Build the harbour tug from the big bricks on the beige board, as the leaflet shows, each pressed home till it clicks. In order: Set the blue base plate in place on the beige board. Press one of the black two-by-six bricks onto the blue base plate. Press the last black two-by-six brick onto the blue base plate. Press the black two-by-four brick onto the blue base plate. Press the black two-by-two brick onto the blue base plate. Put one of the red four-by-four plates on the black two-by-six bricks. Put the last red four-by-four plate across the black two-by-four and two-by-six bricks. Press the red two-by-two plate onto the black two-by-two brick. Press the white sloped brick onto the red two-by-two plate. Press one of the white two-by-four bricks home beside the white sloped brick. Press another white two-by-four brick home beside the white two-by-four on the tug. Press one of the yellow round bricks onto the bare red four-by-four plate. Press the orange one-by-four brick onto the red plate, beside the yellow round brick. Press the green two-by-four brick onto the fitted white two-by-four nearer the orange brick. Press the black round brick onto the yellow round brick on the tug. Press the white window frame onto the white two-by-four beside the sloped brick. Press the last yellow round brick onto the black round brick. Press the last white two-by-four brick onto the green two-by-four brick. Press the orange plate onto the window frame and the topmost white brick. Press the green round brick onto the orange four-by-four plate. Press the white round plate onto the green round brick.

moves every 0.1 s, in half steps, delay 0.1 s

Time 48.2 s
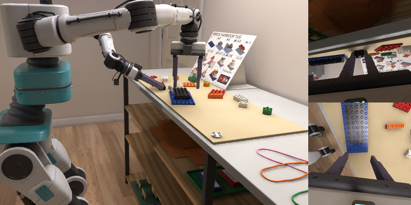C517 R534566517500600500598500481077e492499455 L512580578587548512486500599031e429518634

hold
hold
L498498499
L478484499
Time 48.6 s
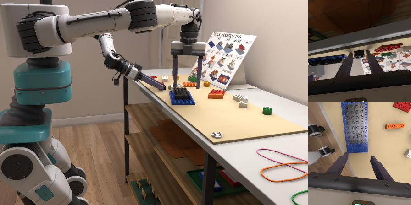C517 R534566517500600500598500481077e492499455 L512580578587548512486500599046e429518634

L456470496499500502500
L435460485497500518500
L423460475495500537500
L426472474495500552500e495446502
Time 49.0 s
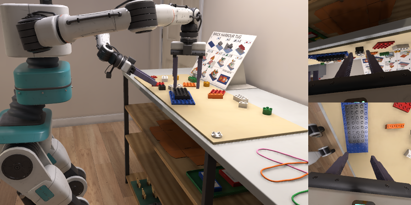C517 R534566517500600500598500481077e492499455 L501573575582556511486501599046e427514636

L434484476493500560500e502474494
L431494472491500566500e510482491
L420500468489500570500
L411498468489500570500
